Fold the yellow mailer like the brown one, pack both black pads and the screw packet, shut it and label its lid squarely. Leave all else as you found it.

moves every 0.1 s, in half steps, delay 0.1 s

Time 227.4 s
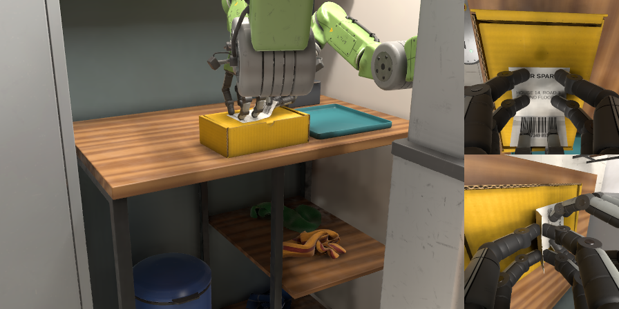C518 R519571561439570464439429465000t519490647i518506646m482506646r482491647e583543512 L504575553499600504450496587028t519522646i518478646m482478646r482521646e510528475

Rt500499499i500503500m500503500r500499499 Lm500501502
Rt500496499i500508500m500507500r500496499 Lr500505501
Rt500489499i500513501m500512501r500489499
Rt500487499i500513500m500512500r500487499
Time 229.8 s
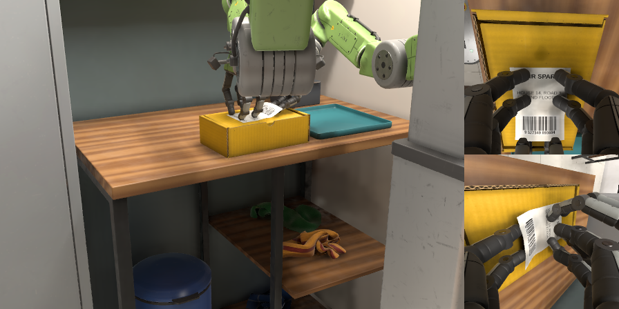C518 R520570561438570464439429465039t519469647i518524646m482524646r482472647e584542513 L504575553499600505450496586028t519522646i518478646m482479647r482523647e510528475

R510498507t500510498i500489497m500489498r500512497 Lr500504501
R513498510t500516496i500481494m500481494r500521493 Li500499500
R515496510501500499500t500501500i500506501m500506501r500498500 Lr500503501
R515494510m500512503r500492501
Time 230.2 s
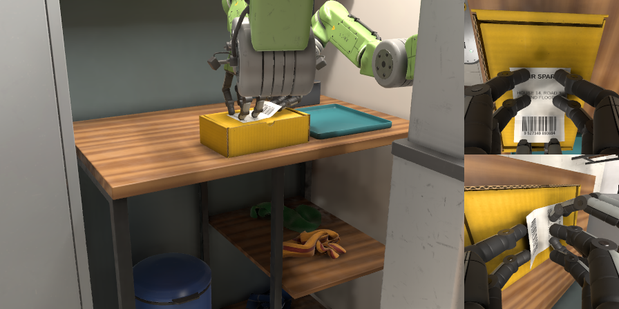C518 R522570562439570463439429465015t519481644i518511643m482512643r482483645e584541513 L504575553499600505450496586028t519522646i518478646m482479646r482523647e510528475

R515492510r500489501 Li500499501
R515492510r500495500 Lm500495502
R510498507r500499499 L499520493
R508500506
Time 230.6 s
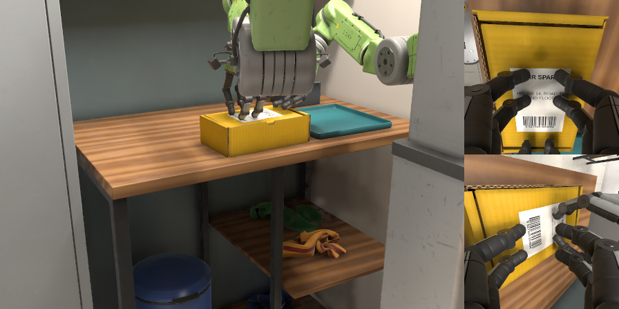C518 R525569564439570464439429465035t519474646i518525646m482526647r482472647e585540514 L505575553499600504450495586028t519522646i518479646m482479646r482523647e510528475

R507500504r500501500 Li500498501r500502501
Lm500494502r500501501
hold
Rr500501500
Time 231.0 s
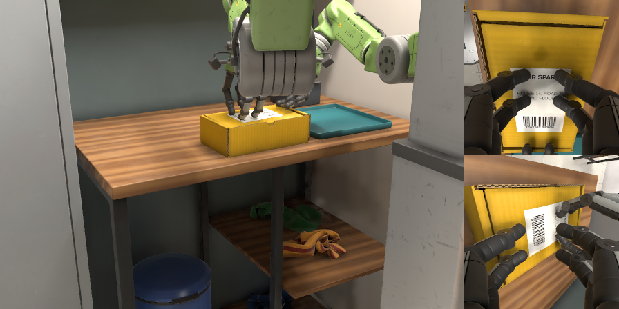C518 R526569565439571464439429465036t519474646i518525646m482526647r482474647e586540515 L505575553498600504450495586028t519522646i518478646m482479646r482523647e510528475

hold
Lm500494502
Lr500501501
R500500500 Li500498501m500493502
R499500501 Lr500500501
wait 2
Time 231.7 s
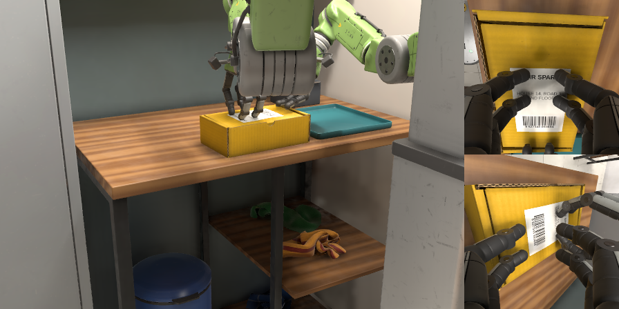C518 R526569565439570464439429465036t519474646i518525646m482526647r482474647e586540515 L505575553498600504450495586028t519522646i518478646m482479646r482523647e510528475

hold
R508496503 L497504491
R518490510501502499500 L499492493497498500500i500498502m500493503r500500501
R525484514510504496500 L503488497499488501500
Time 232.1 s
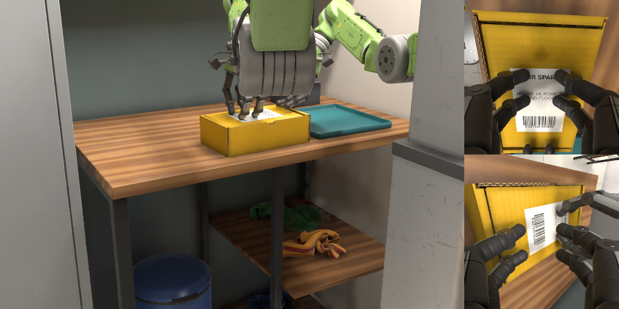C518 R527569566439571464439429465036t519474646i518525646m482526647r482474647e587539515 L504575553498600504450496586029t519522646i518477647m482476647r482523647e510527475

R530480519520504492500 L507486499500478500500i500501499m500499500r500499499
R534478520524502488500 L508488500501472499500m500504498
R535478522526502486500 L507490501501470499500m500505498
R531480523526502486500 L508492503500470500500m500504499
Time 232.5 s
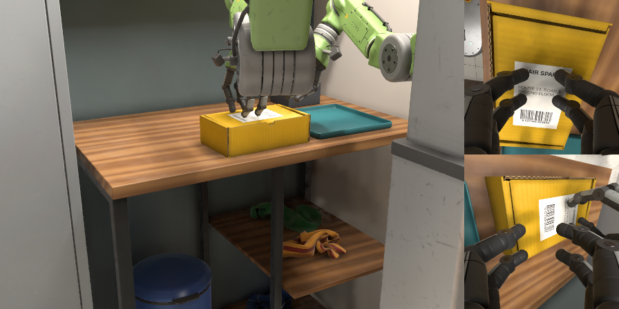C518 R534565571443579476433439457036t519474646i518525646m482526647r482474647e588539514 L506573553498600503436496576029t519522646i518478647m482475648r482522647e511525475

R527482521523500489500 L510494504500472500500
R517488511513500493500 L518500510501476499500
L527506513501482499500
R500500497501500499500 L520512509
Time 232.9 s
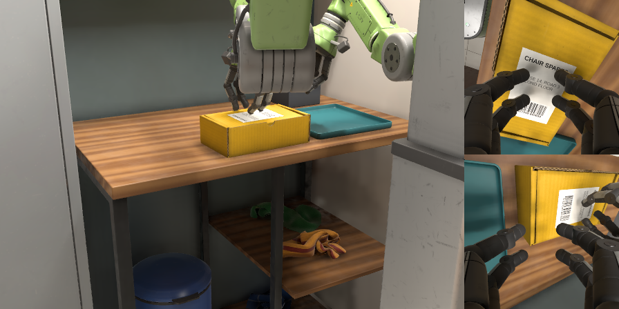C518 R539562575449585488429450450036t519474646i518525646m482526647r482474647e589538514 L509573555498600503422497562029t519522646i518478646m482478647r482522647e513522477

L506518500
L500518497
L499516496
L499514496
